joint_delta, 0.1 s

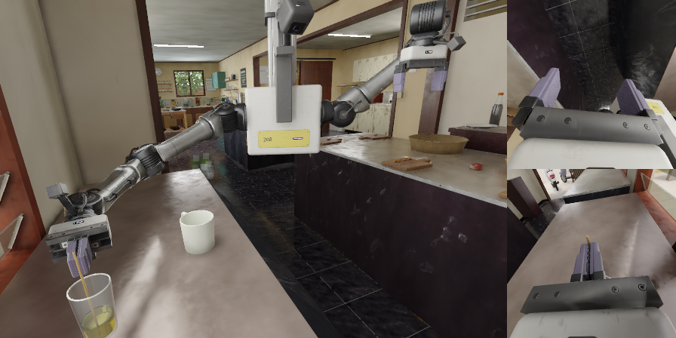R joints 61 47 -59 57 -33 26 -81, 761 -401 179, 85 51 -14, 51 -86 0, 2. L joints -1 127 25 115 133 -91 35, 353 358 444, 0 0 -100, 0 -100 0, 94. Torso joints 274. Base. Camera 1119 -77 445, -96 -5 -29, -4 100 -4

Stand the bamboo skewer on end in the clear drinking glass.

R497499506500503501496528 B500500500
